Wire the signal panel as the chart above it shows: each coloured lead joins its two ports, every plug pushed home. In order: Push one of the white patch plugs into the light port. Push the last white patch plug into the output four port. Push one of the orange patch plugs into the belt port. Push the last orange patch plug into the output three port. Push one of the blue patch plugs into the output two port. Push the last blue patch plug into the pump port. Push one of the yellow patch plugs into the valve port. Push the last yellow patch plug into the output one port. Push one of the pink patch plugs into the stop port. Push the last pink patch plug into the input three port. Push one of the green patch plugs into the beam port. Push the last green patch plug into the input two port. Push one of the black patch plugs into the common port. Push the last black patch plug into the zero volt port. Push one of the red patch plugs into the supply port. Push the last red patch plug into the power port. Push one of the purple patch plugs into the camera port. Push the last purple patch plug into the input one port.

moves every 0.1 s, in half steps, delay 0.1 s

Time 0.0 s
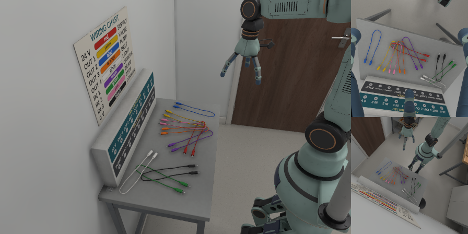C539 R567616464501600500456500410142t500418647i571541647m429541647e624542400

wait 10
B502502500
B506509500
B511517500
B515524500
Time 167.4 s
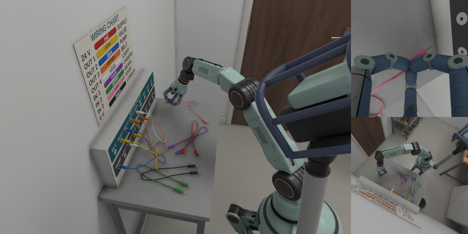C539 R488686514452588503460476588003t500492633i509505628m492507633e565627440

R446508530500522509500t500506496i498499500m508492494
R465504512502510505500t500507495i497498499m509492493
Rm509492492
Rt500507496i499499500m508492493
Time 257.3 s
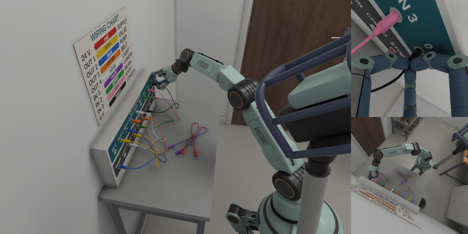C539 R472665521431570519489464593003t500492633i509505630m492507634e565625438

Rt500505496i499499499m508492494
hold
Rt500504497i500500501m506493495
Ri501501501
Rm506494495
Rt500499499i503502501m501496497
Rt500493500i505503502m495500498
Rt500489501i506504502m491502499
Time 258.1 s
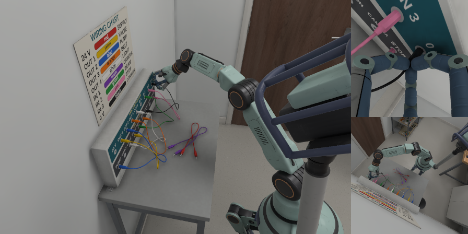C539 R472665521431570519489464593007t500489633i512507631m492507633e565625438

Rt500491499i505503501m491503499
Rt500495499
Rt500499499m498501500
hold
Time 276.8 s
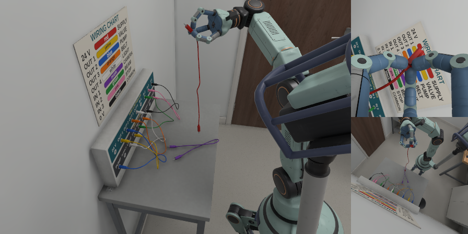C539 R512567446410509457458451576006t500489633i511506629m492506633e591596398

hold
hold
hold
hold
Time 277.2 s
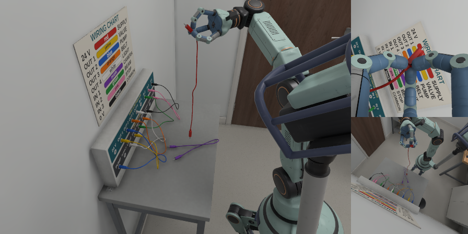C539 R512567446410509457458451576006t500489633i511506629m492506634e591596398

hold
hold
hold
hold
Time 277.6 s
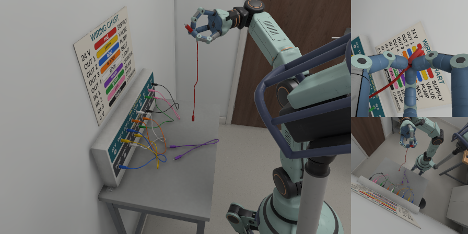C539 R512567446410509457458451576006t500489633i511506629m492506634e591596398

hold
hold
hold
hold
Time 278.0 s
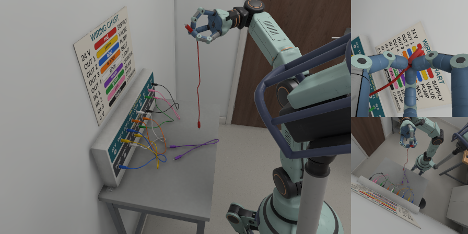C539 R512567446410509457458451576007t500489633i511506629m492506634e591596398

hold
hold
hold
hold
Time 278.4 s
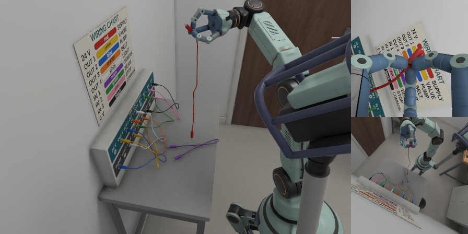C539 R512567446410509457458451576007t500489633i511506629m492506634e591596398

hold
hold
hold
hold
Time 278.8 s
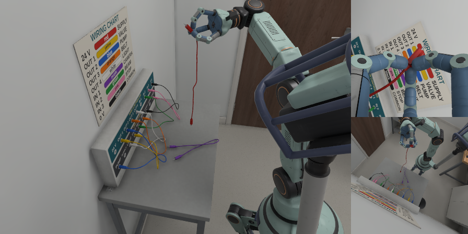C539 R512567446410509457458451576007t500489633i511506629m492506634e591596398

hold
hold
hold
hold
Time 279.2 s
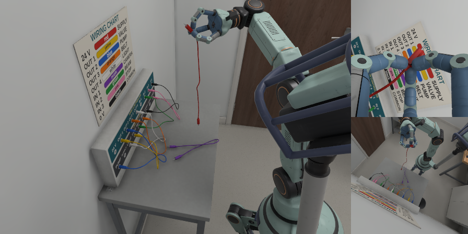C539 R512567446410509457458451576007t500489633i511506629m492506634e591596398

hold
hold
hold
hold
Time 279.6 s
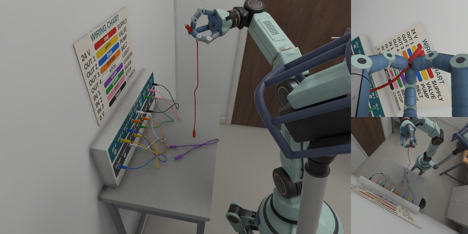C539 R512567446410509457458451576007t500489633i511506629m492506634e591596398

hold
hold
hold
hold
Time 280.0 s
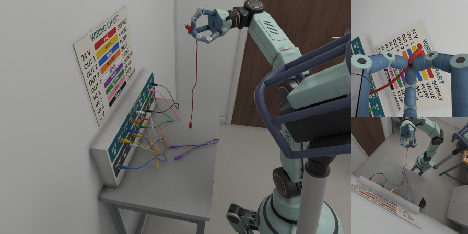C539 R512567446410509457458451576007t500489633i511506629m492506634e591596398

hold
hold
hold
hold
